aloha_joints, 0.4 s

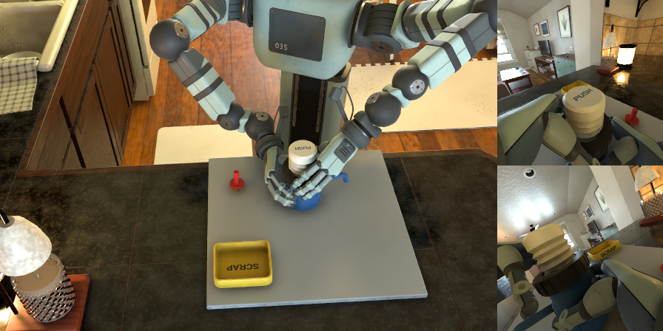R joints 101 6 43 106 -36 54 3, 498 175 965, 22 96 -17, 98 -22 2, 74, tips 13 -4 105, 17 83 105, 3 82 107, -10 82 104. L joints 147 49 24 120 9 -1 -6, 499 174 1012, 2 -70 -71, -100 -5 2, 81, tips 7 23 97, 18 -96 101, 4 -98 104, -11 -101 98. Torso joints 682. Base. Camera 1273 393 1799, -66 -29 -69, -38 93 -3
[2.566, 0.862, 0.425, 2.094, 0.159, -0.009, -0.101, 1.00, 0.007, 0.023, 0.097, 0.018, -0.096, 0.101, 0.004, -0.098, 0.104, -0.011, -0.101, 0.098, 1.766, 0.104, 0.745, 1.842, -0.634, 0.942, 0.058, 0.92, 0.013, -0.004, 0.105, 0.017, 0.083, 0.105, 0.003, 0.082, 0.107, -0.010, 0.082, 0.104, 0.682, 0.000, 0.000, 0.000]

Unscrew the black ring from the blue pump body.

[2.215, 0.698, 0.545, 1.473, -0.154, -0.977, -0.512, 1.00, 0.007, 0.023, 0.097, 0.019, -0.097, 0.101, 0.004, -0.099, 0.104, -0.011, -0.101, 0.098, 1.767, 0.105, 0.744, 1.844, -0.638, 0.943, 0.057, 0.73, 0.013, 0.023, 0.107, 0.016, 0.071, 0.106, 0.004, 0.067, 0.106, -0.009, 0.078, 0.104, 0.683, 0.000, 0.000, 0.000]
